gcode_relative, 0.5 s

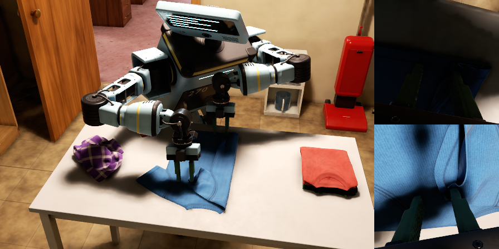R 518 -339 850, 31 -11 -94, 65 75 12, 36. L 339 -75 846, 16 -7 -98, 64 77 5, 36. Base. Camera 1470 -850 1813, -72 40 -56, 49 87 -1

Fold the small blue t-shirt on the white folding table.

T1 G91 G1 X-18.6 Y-23.8 Z2.1 A-3.2 B2.5 C0.0 S36.4
T2 G91 G1 X-13.9 Y-18.3 Z1.9 A-2.7 B1.7 C0.0 S36.3
